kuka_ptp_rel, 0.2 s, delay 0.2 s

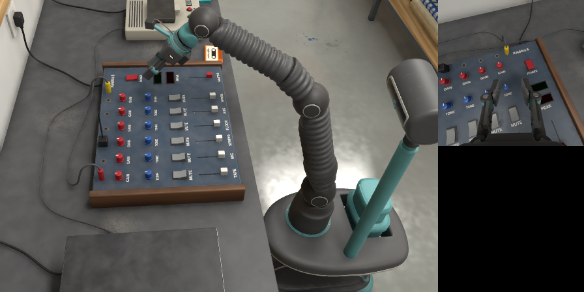R joints 12 10 52 -4 78 3, 628 -133 191, 61 -19 -77, -27 -96 3, 41. Torso joints 137. Camera 601 923 1008, -12 -67 -73, -99 11 7

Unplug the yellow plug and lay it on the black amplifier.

PTP_REL {A1 0.07, A2 3.00, A3 -1.92, A4 0.05, A5 -2.00, A6 0.36}
